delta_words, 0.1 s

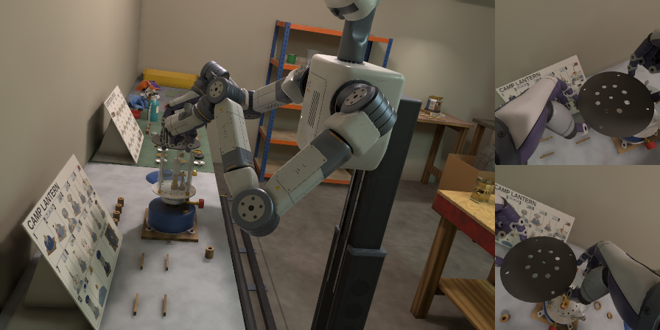R -165 384 1296, 5 94 -34, -99 0 -15, 33, tips 15 14 124, 15 79 125, 7 44 75, -10 41 66, -21 39 59. L -143 383 1154, -6 94 33, 99 0 15, 32, tips 14 -15 125, 15 -80 125, 6 -43 75, -10 -40 66, -21 -39 60. Base. Camera 1538, 5 33 94, 99 -15 0

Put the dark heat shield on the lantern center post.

R right 1 up 1 away 42 cw 1 close 3t504502500i501498500m500499499r500500500l500500500 L left 3 up 1 away 47 tipaway 1 cw 1 close 3t505498500i501501500m499500500r500500499l500500500 B500500500
